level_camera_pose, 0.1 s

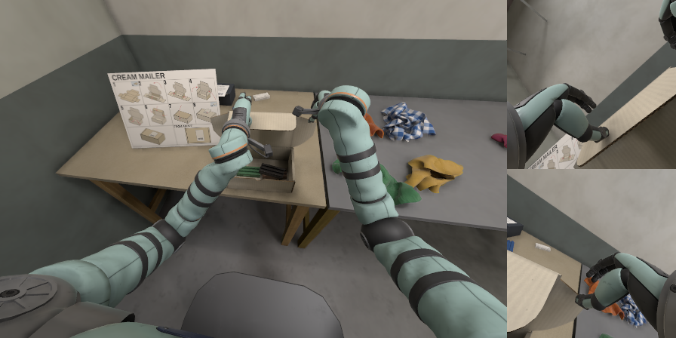R 175 320 453, -10 90 43, 36 -38 86, 35, tips 13 15 104, 18 63 105, 4 63 105. L -25 298 431, 9 63 77, -1 77 -64, 39, tips 13 -13 104, 17 -64 105, 4 -64 105. Base. Head 10 44. Camera 550, -2 80 60, 100 3 0
R544580363490590543536462586035t500500500i500500500m500500500 L494574358509563577499577436039t500500500i500500500m500500500 B500500500 E500500

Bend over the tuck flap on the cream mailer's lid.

R544580363491590543536462586035t500499500m500500501 L482571354510573568504568427037t499499500i500501500m500501500
